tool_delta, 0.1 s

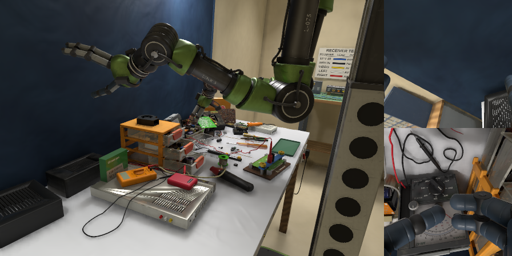R 22 321 1116, -39 92 1, -26 -10 -96, 5, tips 0 -11 130, 12 11 131, -12 10 130. L -282 66 660, -99 9 14, 15 83 53, 126, tips 0 75 145, 12 -74 147, -12 -74 147. Base. Camera 475, 1 30 95, 100 -3 0

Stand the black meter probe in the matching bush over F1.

R505501515496509477501t500500500i500501500m500500500 L500500500 B500500500
